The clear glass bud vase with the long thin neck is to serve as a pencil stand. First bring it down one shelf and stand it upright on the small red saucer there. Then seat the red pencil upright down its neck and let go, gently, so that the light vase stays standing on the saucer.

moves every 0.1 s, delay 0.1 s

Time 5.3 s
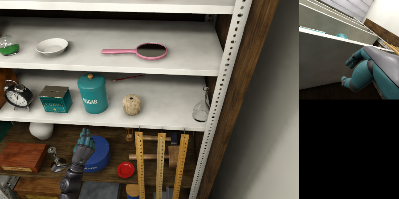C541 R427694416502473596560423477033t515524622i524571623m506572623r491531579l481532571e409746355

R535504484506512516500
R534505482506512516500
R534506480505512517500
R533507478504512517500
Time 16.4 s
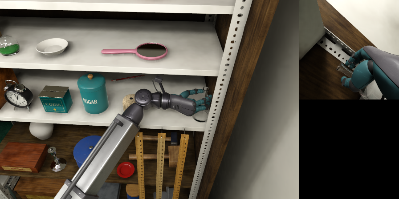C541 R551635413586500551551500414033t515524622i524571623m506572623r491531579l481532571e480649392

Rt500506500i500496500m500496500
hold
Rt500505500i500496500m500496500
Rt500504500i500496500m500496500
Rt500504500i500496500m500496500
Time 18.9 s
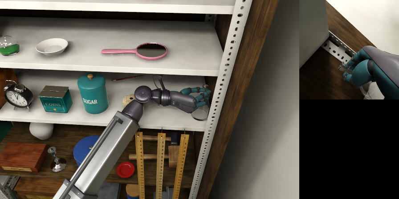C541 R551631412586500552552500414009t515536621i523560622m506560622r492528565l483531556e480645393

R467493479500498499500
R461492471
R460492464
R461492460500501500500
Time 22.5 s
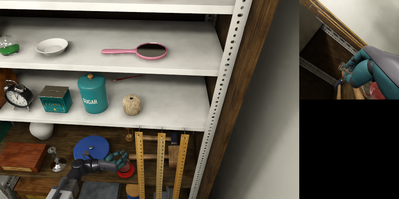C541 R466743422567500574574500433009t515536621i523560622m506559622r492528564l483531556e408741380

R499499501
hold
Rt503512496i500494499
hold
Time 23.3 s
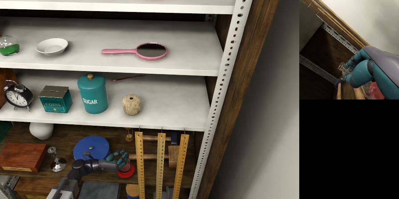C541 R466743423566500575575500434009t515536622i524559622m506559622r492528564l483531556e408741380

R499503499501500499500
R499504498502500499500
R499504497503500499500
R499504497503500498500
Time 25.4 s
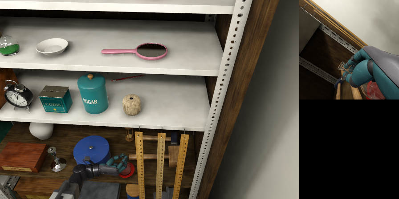C541 R466748421566494575575501434007t516537621i524559622m506558622r492528564l483531556e409747378

Rt500499500i500501500m500501500r499500500
Ri500501500r499500500
Ri500501500m500501500r500500499
Rt500500499i500502500m500501500r501500500
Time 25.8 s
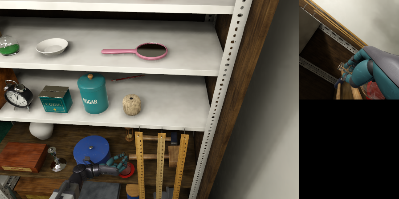C541 R466748421566494575575501434011t515534622i524561623m506560622r492528564l483531556e409747378

Rt500496500i500506500m500504500
Rt500490500i500510500m500509500r500500504l499501504
Rr499502509l499500506
Rm500506501l499500510
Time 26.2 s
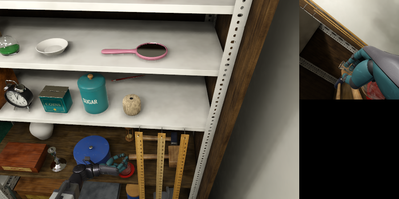C541 R466748421566494575575501434015t515533622i524564623m506562622r493528565l483531556e409747378

Ri500501500r499502508l500501507
Rr499501506l500501506
R497500498m500501500r499501503l500500505
R492500493r500501502l500500504
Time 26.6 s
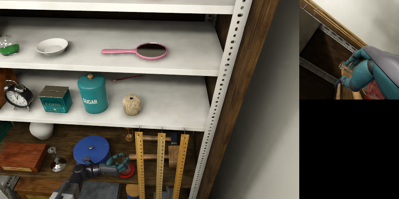C541 R466748421566494575575501434030t515525622i524571623m506570623r492530576l482532566e409747378

R490499486500502500500
R491497478500506500500
R495496473500510500500
R499495471500514500500
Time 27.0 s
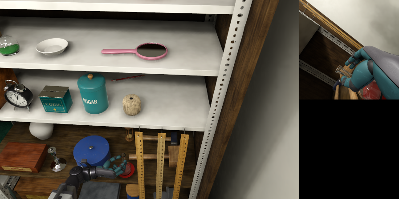C541 R463748415569495572573501431031t515525622i524571623m506570623r492532578l482532570e405746374

R501494473500514500500
R502495478501512500500
R501497485501509500500
R500498493500505500500
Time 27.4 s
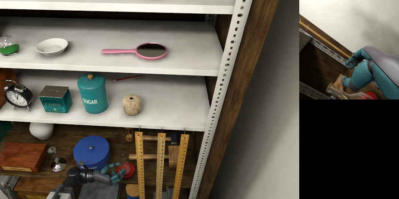C541 R463745402581494559559502419031t515525622i524571623m506570623r492532578l482532570e404744372

hold
hold
hold
Rt505488500i499507500m498504500r499499502l501498499
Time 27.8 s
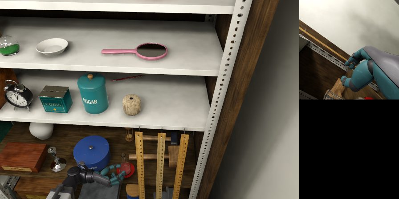C541 R464745400583495555556502417031t515525622i524571623m506570623r492532578l482532570e404744372

Rt505488501m498507502r499502505l501499500
Rt505489500i498507500m499507501r499502505l499501504
Rt504492501i498507500m500507501r499502505l499501504
Rt504494501i498507500m500507501r499503505l499501504
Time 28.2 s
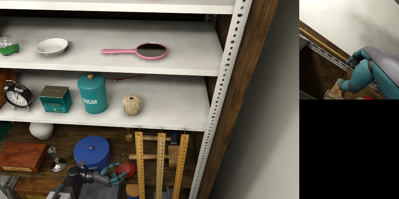C541 R464745400583494555555502417049t521513622i523578623m504577624r491533583l482532572e404744372

Rt503494501i499507500m500507501r499503505l499502504
Rt504495500i500507499m500507500r499503505l499502504
Rt504496499i500507499m500507500r499503504l499502504
Rt504495500i500507499m500507500r500503504l499502504
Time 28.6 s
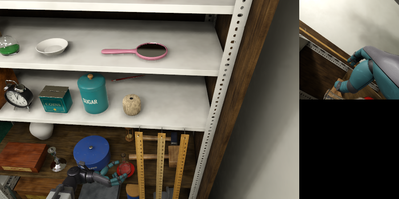C541 R464745400583494555556502417065t525506623i521587622m504586625r489536589l481533577e404744372

Rt504494500i500507499m500507500r500503504l499502504
Rt503493500i500507499m500507500r500504504l499503504
Rt504493499i500507498m500507499r500504504l499503504
Rt504494499i500506498m500506499r500503503
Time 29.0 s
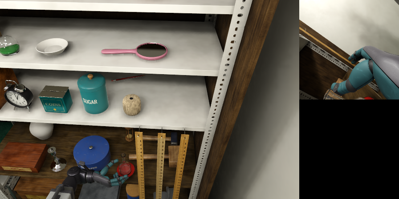C541 R464745400583494555556502417081t530499623i522596621m504595625r489540594l479536581e404744372

Rt513505500i501510496m500507499r500502503
Rt539537492i502521491m500519496r500511512l499505505
Rt545570474i504529484m500529491r498548522l496521516
Rt521589458i504532476m500538482r495581508l488558514
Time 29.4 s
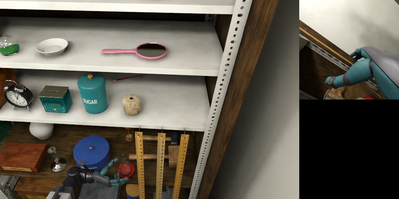C541 R464745400583494555556502417082t559514620i523613615m504609622r489548603l478540586e404744372

Rt488576459m500534477r494580489l484573496
Rt478544475r495551480l485555487
Rt484517491i501501498m500507493r498519487
Rt492505498i500494506m500497502r499507493l497508492
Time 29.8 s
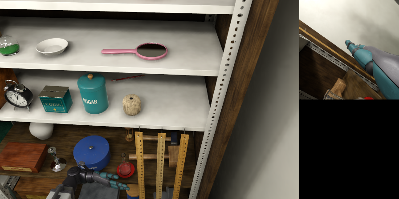C541 R464745400583494555556502417029t562600576i526639594m504648599r483634601l463613589e404744372

Rt499500501i499477515m500484512r500498501l499502498
Rt502497503i498465516m501465517r502478512l501490506
Rt505495504i497461510m501457512r503460514l504473512
Rt505495503i498473503m501466506r503461509l505467510
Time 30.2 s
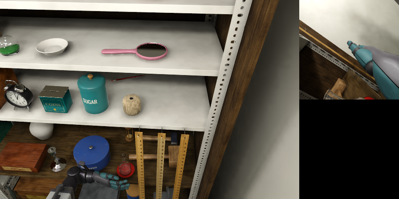C541 R464745400583494555556502417002t560600577i525611610m505623615r484625606l462611590e404744372

Rt504497501m500481501r502471501l504472503
Rt502498501i500493498m500489499
Rr500493499l501492499
Ri498498501m499498502r501498502l501498501
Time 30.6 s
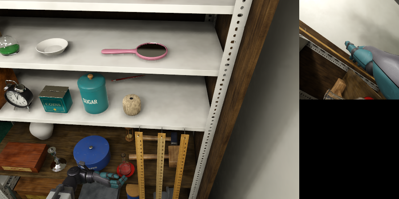C541 R464745400583494555556502417000t564596580i523590610m505595617r486588611l466579596e404744372

Ri498498501m499504500r501498501l501498501
Rm500505500r501499501l501498501
Ri500498501m500506500r500501501l502498501
Ri500498501m500504500
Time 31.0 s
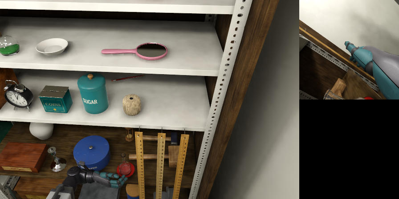C541 R464745400583494555556502417000t564596580i522588611m504597617r487586612l468576597e404744372

Rr500502501l502498501
Ri500500501m500503500r500502501l501498501
Rr500502501
Ri500501501r500502501l500498501
Ri500501501m500502501r500503500l500498501
Ri500502501r500503500l500498501
Rl500498501
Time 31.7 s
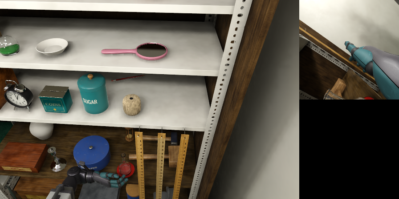C541 R464745400583494555556502417000t564596580i522587613m504603618r487591614l470572599e404744372

Ri500502501m500502500l500498501
R500498501i500502501m500503500r500501501l500498501
R502487500501503498500i500502500r500501501l500498501
R505473500503505497500i500503500m500502500r500501501l500498501
R507459498504507497500m500502500r500502500
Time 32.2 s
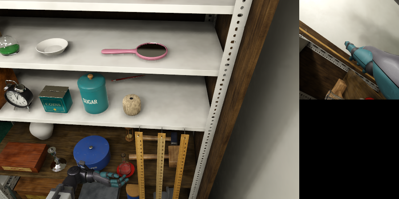C541 R464743400584493554554502416000t564596580i522591614m504606618r487594615l470570601e405743373

R509448496505508497500r500503500l500500501
R510443494505507496500i500501501m500502500
R509441492505506496500i500501501r500502500l500501501
R508441490505506495500i500501501m500502500r500502500l500502501
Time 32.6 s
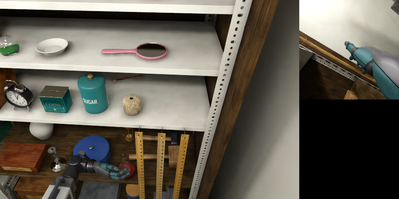C541 R468722398589487545545505411000t564596580i522593614m504608618r487596615l470569602e408728377

R508440489505505495500i500502500
R508440489504503495500i500503500l500502500
R507440489502502495500m500502500r500501500l500502500
R505440490499501494500i500502500r500501500
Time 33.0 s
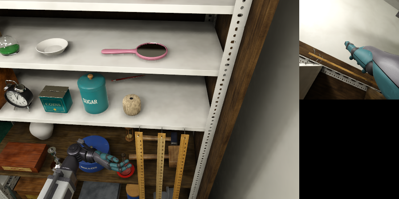C541 R472697394590480538540509409000t564596580i522595615m504610618r487598615l470571603e412710376

R504439492496499493500i500502500
R504439495493498492500m500502500r500501500l500501501
R504439498490496491500i500502500
R504443505487494490500r500501500l500501500
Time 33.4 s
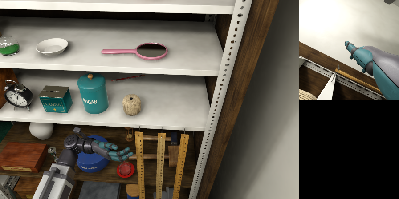C541 R475671390588475539541501409000t564596580i522598615m504612618r487599615l470573603e415693373

R504449511485492489500m500502500l500502500
R505458517484490488500i500501500r500501500
R505467520484489488500i500501500l499501500
R504475523484489489500m500502500r500501500
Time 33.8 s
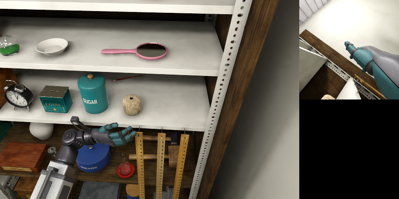C541 R477649394579472554549477416000t565596580i522599615m504614618r487600615l470574603e419682368

R504481523484489489500i500501500
R503486523484488489500i500501500m500502500r500501500l499500500
R503489523485488490500m500502500
R502492523485488490500i500501500m500502500r500501500
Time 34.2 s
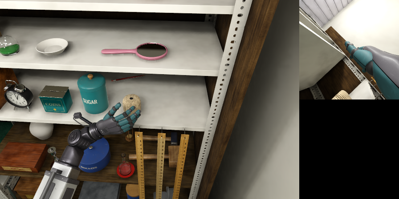C541 R479640404565476572556451433000t564596580i522600615m504617618r487601615l469575603e425679365

R501494523485487489500i500501500m500502500
R501495522484487489500m500502499r500501500
R501497521484488490500i500501500m500503499l501500500
R500498521484488490500i500501500r500501500
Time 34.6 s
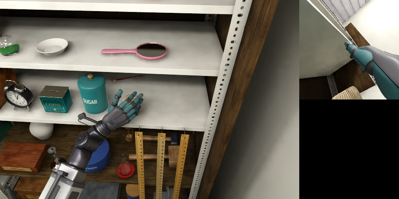C541 R480637414549485586556430456000t564596580i522601615m504619618r487602615l469575603e433677361

R499498521484488490500
R499499520484489491500i500501500m500502500r500501500
R499500520484489491500i500501500
R498499520483489491500m500502500r500501500l500501500
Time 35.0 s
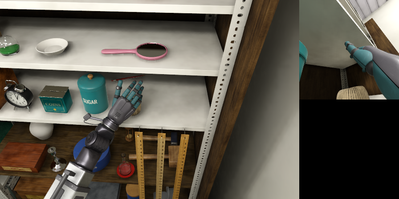C541 R480637423533500595550415483001t564596580i522602615m504622617r487603615l470575603e441673360

R498500520483489492500i500501500m500502499
R498500520483489493500i500501500r500501500
R497500520482489493500r500501500
R497501520482489493500i500501500
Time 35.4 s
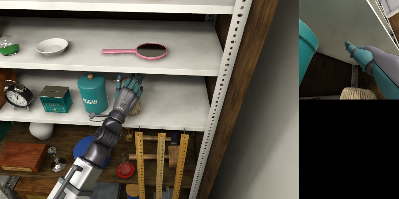C541 R479637431519520596540409511003t564596580i522603615m504624617r487604615l470576603e449665360

R497502520482489493500i500501500r500501500
R497503520482489493500i500501500r500501500
R498504520482490493500i500501500
R497505520482490493500i500501500r500501500
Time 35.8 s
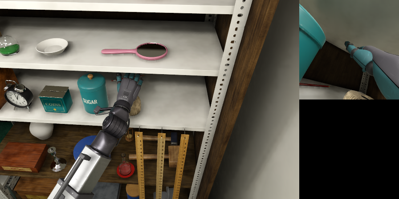C541 R478639439508543590527412540004t564596580i522605615m504625616r487605615l470576603e457655365

R496507520482490494500i500502500r500501500
R496510521482490494500r500501500
R496512522482489494500i501502500r500501500
R496513523482489493500i501502500r500501500
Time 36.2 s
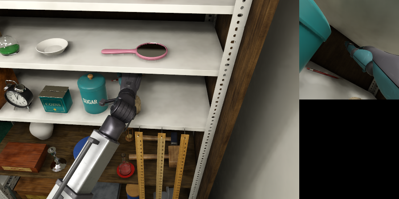C541 R477643447501565576511424564005t564596580i522607615m504625616r487606615l470576603e464644373

R496515524483490493500i500502500r500501500
R495517523484491494500i500503499r500501500
R495518520485491495500i500503499r500501500
R495515517488493496500i500503499r500502500
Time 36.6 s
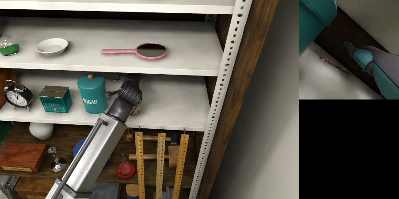C541 R476650456498582558493442582006t564596580i523609615m504625616r487608615l470576603e470638387

R495511512492495497500
R496505506496497498500i500502499r500502500
R498501502i500502499r500502500
Rr500502499
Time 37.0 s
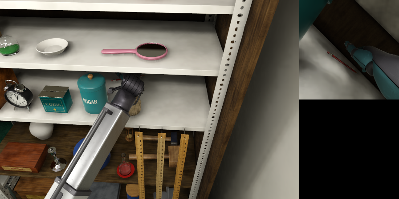C541 R474655461497589546484454587008t564596580i523612614m504625616r486610615l470576603e472636396

Rr500503499
hold
hold
R497500500r500502500
hold
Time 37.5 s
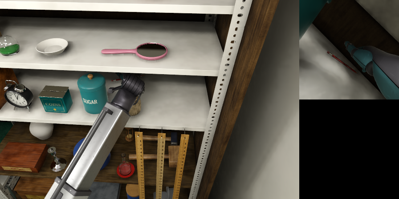C541 R475655461497589546484454587008t564596580i523614613m504625616r486614614l470576603e472636396

Rr500502499
Rr499503499
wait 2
R497504507497499499500r500503499
R496508514494498499500r500503498
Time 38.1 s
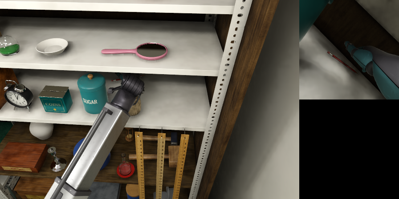C541 R474656461497589546484454587008t564596580i523614613m504625616r485618613l470576603e472636395

R495512519492497498500r500504498
R495514520491496498500r500504498
R497515517489497498500r500502499
R498515511489498498500r500502499
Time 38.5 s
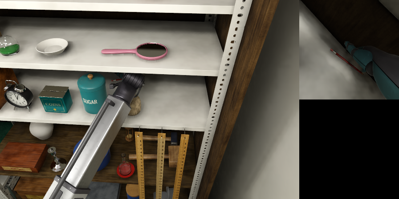C541 R473662468498594534478466591008t564596580i523614613m504625616r485623610l470576603e472635406

R498513503490499498500
R499510498493500498500
R499505497496500498500r500502498
hold
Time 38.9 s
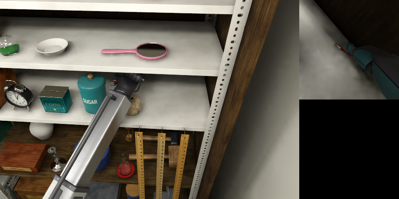C541 R473667469500597523477478595008t564596580i523614613m504625616r485624610l470576603e472635413

Rr500502498
hold
Rr500501499
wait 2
R502500499500501500500
R506500498500502500500
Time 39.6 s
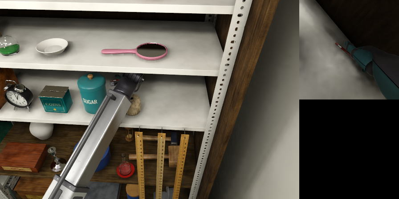C541 R473667468501598522476479595008t564596580i523614613m504625616r485627607l470576603e472635413

R506500496500502500500
R505500494
R506499491499502499500
R509499488498502499500
